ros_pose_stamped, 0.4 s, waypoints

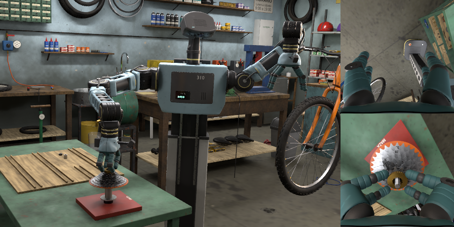R 584 -296 130, 0 0 -100, 100 -8 0, 27, tips 19 -22 109, 19 22 109, -19 22 109, -19 -21 109. L 353 369 444, 0 0 -100, 0 -100 0, 112, tips 19 66 131, 19 -66 131, -19 -66 131, -19 66 131. Base. Camera 1946 -57 595, -98 -2 -17, -3 100 4
right_pose: {position: {x: 0.5837, y: -0.2957, z: 0.1298}, orientation: {x: 0.736, y: 0.677, z: 0.001, w: 0.001}}
right_gripper: {position: 0.0272}
right_thumb: {thumb_x: 0.0185, thumb_y: -0.0218, thumb_z: 0.1092}
right_index: {index_x: 0.0186, index_y: 0.0215, index_z: 0.1092}
right_middle: {middle_x: -0.0186, middle_y: 0.0220, middle_z: 0.1092}
right_ring: {ring_x: -0.0186, ring_y: -0.0214, ring_z: 0.1094}
left_pose: {position: {x: 0.3527, y: 0.3691, z: 0.4439}, orientation: {x: 1.000, y: 0.000, z: -0.001, w: 0.001}}
left_gripper: {position: 0.1117}
left_thumb: {thumb_x: 0.0186, thumb_y: 0.0661, thumb_z: 0.1311}
left_index: {index_x: 0.0186, index_y: -0.0661, index_z: 0.1310}
left_middle: {middle_x: -0.0186, middle_y: -0.0661, middle_z: 0.1310}
left_ring: {ring_x: -0.0186, ring_y: 0.0661, ring_z: 0.1311}
base: {forward: 0.0000, left: 0.0000, turn_left: 0.000}

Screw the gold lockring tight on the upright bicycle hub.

right_pose: {position: {x: 0.5844, y: -0.2962, z: 0.1302}, orientation: {x: 0.723, y: 0.691, z: 0.000, w: 0.000}}
right_gripper: {position: 0.0173}
right_thumb: {thumb_x: 0.0185, thumb_y: -0.0168, thumb_z: 0.1092}
right_index: {index_x: 0.0186, index_y: 0.0165, index_z: 0.1092}
right_middle: {middle_x: -0.0186, middle_y: 0.0170, middle_z: 0.1092}
right_ring: {ring_x: -0.0186, ring_y: -0.0164, ring_z: 0.1094}
left_pose: {position: {x: 0.3527, y: 0.3691, z: 0.4440}, orientation: {x: 1.000, y: 0.000, z: 0.000, w: 0.000}}
base: {forward: 0.0001, left: 0.0000, turn_left: 0.000}
